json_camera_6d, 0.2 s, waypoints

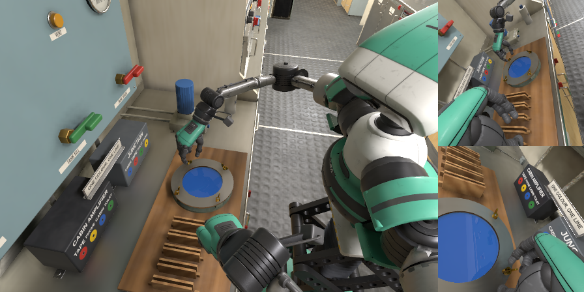R -97 41 912, -3 73 68, -75 43 -51, 21, tips 15 22 124, 15 72 126, 6 43 74, -10 40 66, -21 39 59. L 16 211 514, -4 74 68, 34 64 -69, 25, tips 15 -27 124, 23 -67 126, 6 -68 125, -10 -40 66, -22 -39 59. Base. Camera 722, 4 -74 -68
{"right": {"position": [-0.097, 0.041, 0.912], "rotation": [0.666, 0.523, -0.532, -0.745, 0.434, -0.506], "gripper": 0.021, "thumb": [0.015, 0.022, 0.124], "index": [0.015, 0.072, 0.126], "middle": [0.006, 0.043, 0.074], "ring": [-0.010, 0.040, 0.066], "little": [-0.021, 0.039, 0.059]}, "left": {"position": [0.016, 0.211, 0.514], "rotation": [0.941, -0.203, 0.271, 0.337, 0.645, -0.686], "gripper": 0.025, "thumb": [0.015, -0.027, 0.124], "index": [0.023, -0.067, 0.126], "middle": [0.006, -0.068, 0.125], "ring": [-0.010, -0.040, 0.066], "little": [-0.022, -0.039, 0.059]}, "base": [0.000, 0.000, 0.000]}

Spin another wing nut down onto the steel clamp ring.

{"right": {"position": [-0.102, 0.042, 0.921], "rotation": [0.666, 0.523, -0.532, -0.745, 0.433, -0.506], "gripper": 0.021, "thumb": [0.015, 0.021, 0.124], "index": [0.014, 0.072, 0.125], "middle": [0.006, 0.044, 0.074], "ring": [-0.010, 0.040, 0.066], "little": [-0.021, 0.039, 0.059]}, "left": {"position": [0.016, 0.211, 0.514], "rotation": [0.941, -0.203, 0.271, 0.337, 0.645, -0.686], "gripper": 0.025, "thumb": [0.015, -0.027, 0.124], "index": [0.024, -0.067, 0.125], "middle": [0.006, -0.068, 0.125], "ring": [-0.010, -0.041, 0.065], "little": [-0.021, -0.039, 0.059]}, "base": [0.000, 0.000, 0.000]}
